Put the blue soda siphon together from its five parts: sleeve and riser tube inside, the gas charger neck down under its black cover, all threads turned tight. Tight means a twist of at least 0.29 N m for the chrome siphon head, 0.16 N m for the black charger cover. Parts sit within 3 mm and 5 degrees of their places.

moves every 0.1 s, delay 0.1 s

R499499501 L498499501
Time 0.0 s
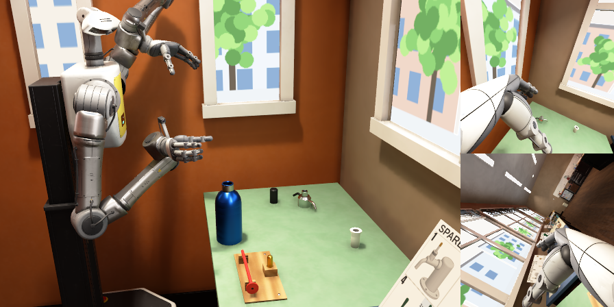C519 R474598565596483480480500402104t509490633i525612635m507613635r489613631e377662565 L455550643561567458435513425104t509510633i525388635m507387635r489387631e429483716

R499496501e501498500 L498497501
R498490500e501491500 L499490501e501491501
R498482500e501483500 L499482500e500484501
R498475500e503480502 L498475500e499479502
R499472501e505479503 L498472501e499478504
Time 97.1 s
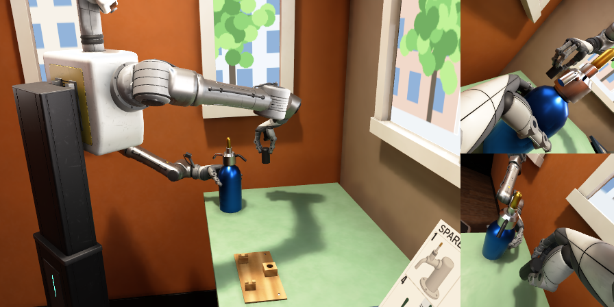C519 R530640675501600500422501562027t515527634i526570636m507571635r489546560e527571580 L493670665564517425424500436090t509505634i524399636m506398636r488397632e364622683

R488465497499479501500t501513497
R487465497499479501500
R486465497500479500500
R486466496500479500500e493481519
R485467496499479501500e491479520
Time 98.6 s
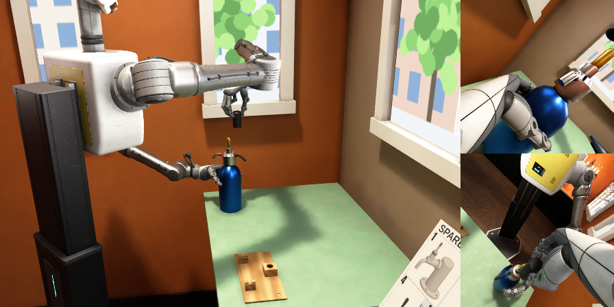C519 R497601666501600500409501460027t515527634i526570636m507571635r489546560e522550594 L493670665564517425424500436089t510504634i525399636m506399635r488398631e364622683

R481514494500498501500 Lt503467502
R491514496 L500502499t503467502
R496511498 Lt503468502r500504500
R499506499 Lt503468502
Lt503468502
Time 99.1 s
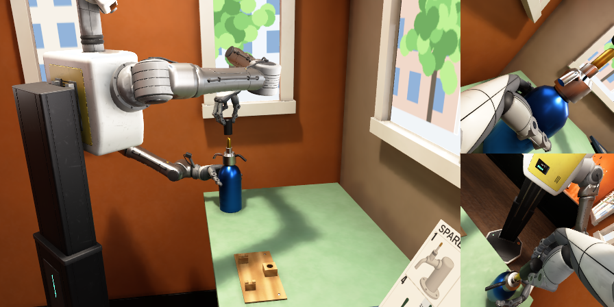C519 R492607665501600500409500458027t515527634i526570636m507571635r489546560e522555593 L493670666564517425424500436089t510504634i525400636m506399635r489398632e364622683

Lt503467502r500505500
Lt503467502
Lt503467502
L499501498t503468502
R500500498 Lt503468502r500506501
Lt503467502
R500500499 Lt503467502
R500499499 Lt503468502r500505500
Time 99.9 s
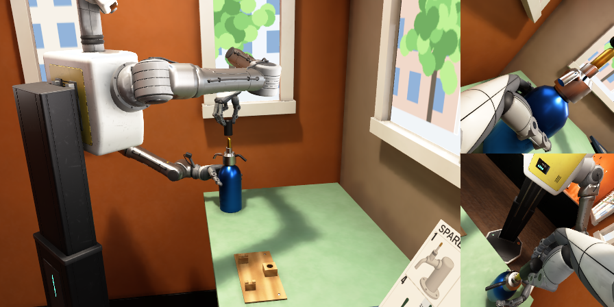C519 R492608665500600500409500458027t515527634i526570636m507571635r489546560e522555593 L493670666564517425424500436089t510504634i525400636m506399635r489398632e364622683

Lt503468502r500504500
Lt503468502
R500501498500500501500 Lt503467502r500505500
R501504498499500502500 Lt503467502
R501505498499500502500 Lt503467502
R500505499 Lt503468502r500506501
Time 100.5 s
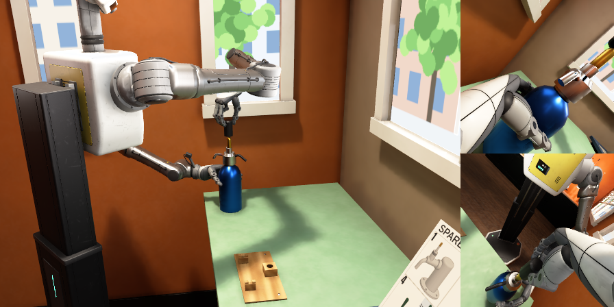C519 R493609665499600499409498458027t515527634i526570636m507571635r489546560e522556593 L493670665564517425424500436089t510504634i525400636m506399635r489398631e364622683

R499505499 Lt503468502
R499505499 Lt503468502
R500505498 Lt503467502r500505500
R500505498 Lt503467502
R500505498i498492497 Lt503467502
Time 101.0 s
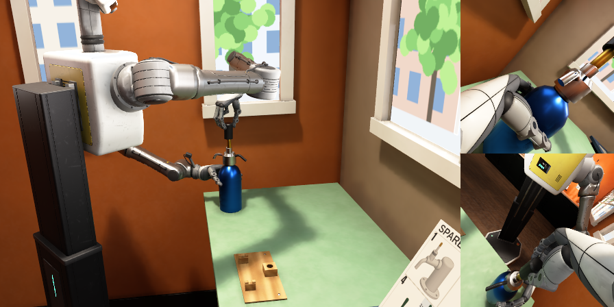C519 R493612665498600499409498458027t515527634i526570636m507571635r489546560e522558593 L493670666564517425424500436089t510504634i525400636m506399635r489398631e364622683

R499505499 Lt503468502
R499505499 Lt503467502
R499505499 Lt503467502
R500505498 Lt503467502
R500505498 Lt503468502
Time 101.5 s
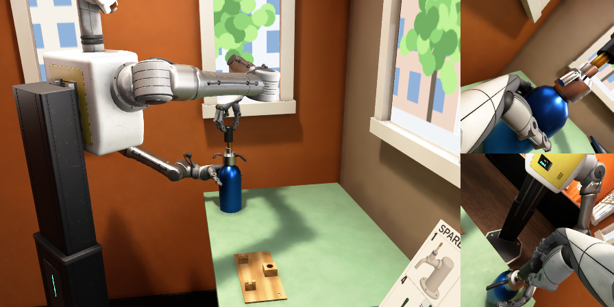C519 R492615665498600499409498458027t515527634i525570635m507570635r489546560e521560594 L493670666564517425424500436089t510504634i525400636m506399635r489398631e364622683

R500505499 Lt503468502
R499505499e497501504 Lt503467502
R499505499e498499502 Lt503467502
R500505498e498502503 Lt503467502
R500505498 Lt503468502
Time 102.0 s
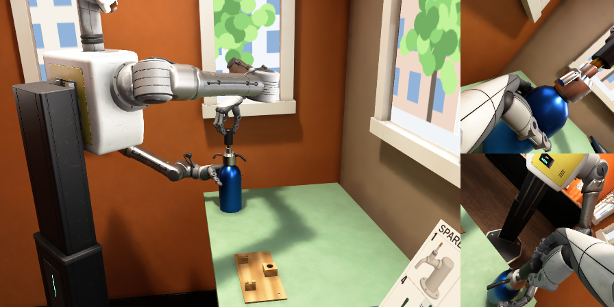C519 R492618665498600499409498458027t515527634i525570635m507570635r489546560e521560594 L493670666564517425424500436089t510504634i525400636m506399635r489398631e364622683

R500505499 Lt503467502
R500505499 Lt503467502
R500505498 Lt503467502
R499505498 Lt503468502
R499505499 Lt503468502
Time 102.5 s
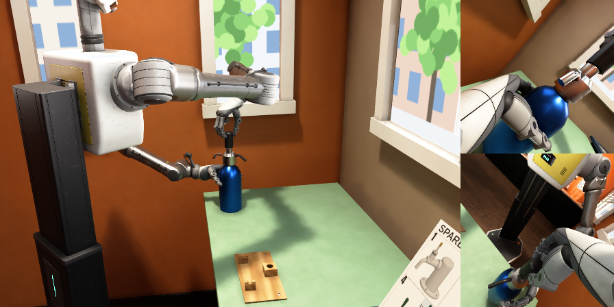C519 R493621665498600499409498458027t515527634i525570635m507570635r489546560e521562594 L493670666564517425424500436089t510504634i525400636m506399635r489398631e364622683

R500505499 Lt503467502
R500505498 Lt503467502
R500504498 Lt503467502
Lt503468503
R500499498 L499502498t503468502
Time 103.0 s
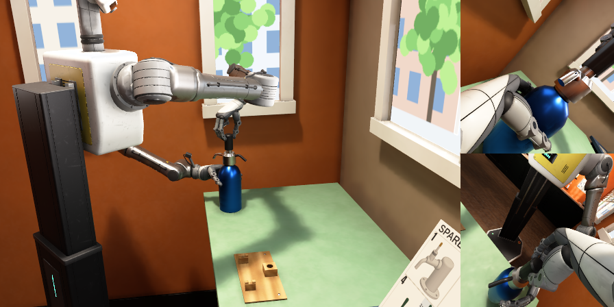C519 R492623665498600499409498458027t515527634i525570635m507571635r489546560e520564594 L492670666564517425424500436089t510505634i525400636m506399635r489398631e364622683

Lt503467502
Lt503467502
Lt502468503
Lt502468503r500506501
Lt502468503
R501500498500505500500 Lt503468503i498523500r500505501
R501500498500518500500 Lt503468503m500511500
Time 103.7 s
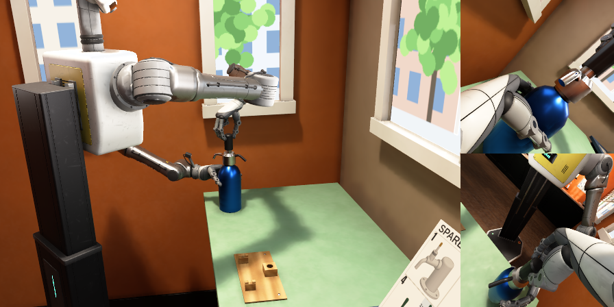C519 R492623665499600499408498460027t515527634i525570635m507571635r489546560e521564593 L492670666564517425424500436090t509505634i525400636m506399635r489398632e364622683

R501500498500532500500 L500501497t503468503r500504500
R501500497500546500500e523504460 Lt503468503
R501500497500554500500 Lt503467502m500511499
R501500498500557500500 Lt503468502r500505500
R501500498500557500500 Lt503468502
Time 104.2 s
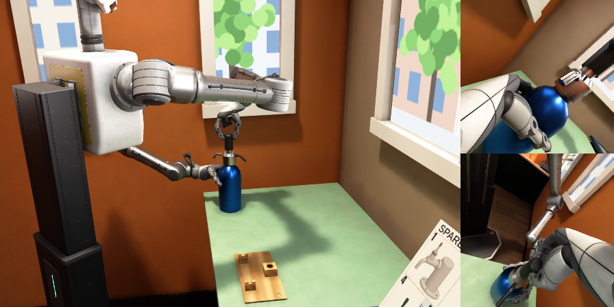C519 R492623665500600498407500537027t515527634i525571635m507571635r489546560e532565574 L493670665563517425423500436089t510505634i525400636m507399636r489398631e364622683

R501500498500555500500 Lt503467502
R499501498501553500500e507512468 Lt503467502r500505501
R498501499501553500500e499532476 Lt503467502
R498500499501553500500 Lt503468502
R499500499501555499500 Lt503468502
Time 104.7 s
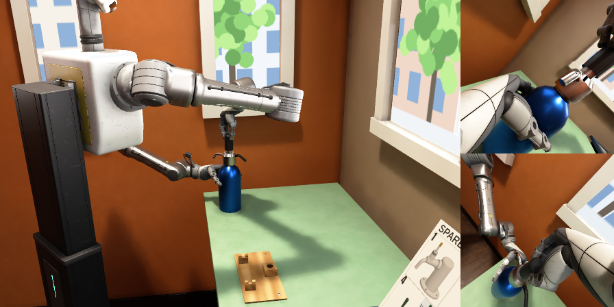C519 R492623664499600498467502594027t515527634i525571635m507571635r489546560e535569561 L492670665563517425423500436089t510505634i525400636m507399636r489398632e364622683

R499500499501557499500 Lt503468502r500504500
R499500500501558499500 Lt503467502
R499500500500557499500e477525538 L499501499t503466502
R499500500500558499500e474518545 Lt503466502r500505500
R498500499499557498500e474509549 Lt503466502
